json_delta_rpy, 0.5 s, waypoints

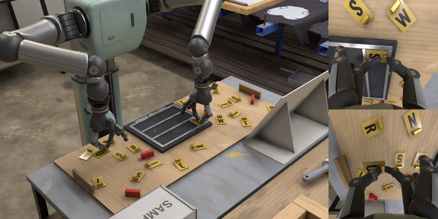R 458 -346 88, 0 1 -100, -10 99 1, 3, tips 0 -12 144, 23 86 142, 0 9 146, -23 81 144. L 529 73 53, -5 0 -100, 100 -1 -5, 12, tips 0 17 144, 23 -89 140, 0 -13 146, -23 -80 144. Base. Camera 1558 -1018 987, -65 57 -51, 67 74 -3

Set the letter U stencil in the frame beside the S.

{"right": {"position": {"x": 27.4, "y": 130.3, "z": 0.3}, "rotation": {"roll": 0.3, "pitch": 0.3, "yaw": -32.4}, "grip": 0.00, "thumb": {"thumb_x": 0.0, "thumb_y": 18.1, "thumb_z": -10.0}, "index": {"index_x": 0.0, "index_y": -5.1, "index_z": 2.7}, "middle": {"middle_x": 0.0, "middle_y": -30.2, "middle_z": -18.4}, "ring": {"ring_x": 0.0, "ring_y": -4.0, "ring_z": 1.0}}, "left": {"position": {"x": -9.6, "y": 18.7, "z": 38.0}, "rotation": {"roll": 0.0, "pitch": 0.0, "yaw": -5.4}, "grip": 0.21, "thumb": {"thumb_x": 0.0, "thumb_y": 4.8, "thumb_z": 0.3}, "index": {"index_x": 0.0, "index_y": -10.6, "index_z": -9.1}, "middle": {"middle_x": 0.0, "middle_y": -8.8, "middle_z": 0.1}, "ring": {"ring_x": 0.0, "ring_y": -22.4, "ring_z": -14.0}}, "base": {"forward": 0.0, "left": 0.4, "turn_left": 0.0}}
